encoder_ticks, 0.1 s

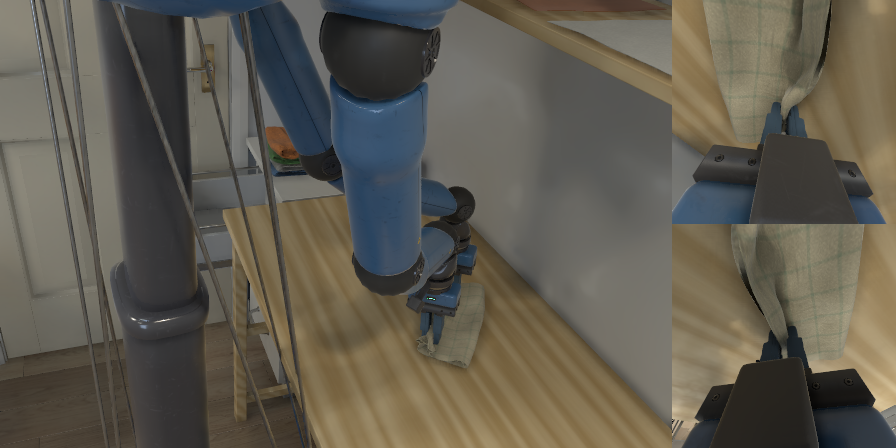R joints -40 15 58 -6 -73 -2, 416 41 794, 7 -7 -100, 69 -72 10, 13. L joints -7 18 54 4 -67 -131, 527 146 794, 7 -7 -99, -69 72 -10, 12. Torso joints 821. Base. Camera -234 -774 1665, 38 76 -52, 91 -41 7
1590,2217,2708,1981,1222,2025,13,1967,2251,2659,2092,1284,561,12,821,0,0,2048

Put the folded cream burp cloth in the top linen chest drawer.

1590,2219,2698,1967,1228,2031,6,1970,2252,2652,2104,1298,554,6,821,0,0,2048
